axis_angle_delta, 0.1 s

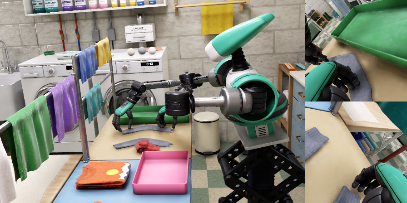R 626 -149 28, 0 1 -100, 88 47 0, 35, tips 15 22 124, 21 72 125, 4 72 125, -12 72 122, -27 74 109. L 399 -146 30, 1 -1 -100, -87 49 -2, 38, tips 15 -20 124, 21 -74 125, 4 -73 125, -12 -74 121, -28 -75 109. Base. Camera 369 1550 675, 6 -96 -29, -100 -4 -8

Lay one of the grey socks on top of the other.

right position: 0.1 0.1 -0.4; gripper: 2.9; thumb: 0.1 0.6 -0.1; index: 0.0 -0.3 0.0; middle: 0.0 -0.1 0.0; ring: 0.0 0.0 0.0; little: 0.0 0.0 0.0
left position: -0.1 0.1 -0.4; gripper: 3.3; thumb: 0.1 -0.6 -0.1; index: 0.0 0.3 0.0; middle: 0.0 0.1 0.0; ring: 0.0 0.2 0.0; little: 0.0 0.1 0.0
base: 0.0 0.0 0.0
